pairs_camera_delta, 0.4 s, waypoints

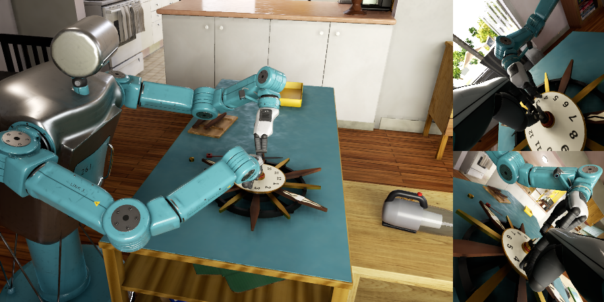R 74 95 1105, 11 71 70, 36 -69 63, 0, tips 21 44 80, 19 38 120, 6 43 74. L 98 12 1127, -1 88 47, 14 -46 88, 5, tips 17 -34 124, 15 -63 125, 6 -45 62. Base. Camera 655, 1 -88 -47

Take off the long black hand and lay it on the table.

R: position x=+0 y=+13 z=+6 rotation rx=-0.5 ry=-0.2 rz=+0.3 thumb thumb_x=+1 thumb_y=+1 thumb_z=+1 index index_x=-3 index_y=+5 index_z=+3 middle middle_x=+0 middle_y=+0 middle_z=+0 | L: position x=+3 y=-5 z=+1 rotation rx=+0.0 ry=-0.9 rz=-0.5 grip=-5 thumb thumb_x=+0 thumb_y=-11 thumb_z=-3 index index_x=+2 index_y=+10 index_z=-3 middle middle_x=+0 middle_y=+0 middle_z=+1 | base forward=+0 left=+0 turn_left=+0.0
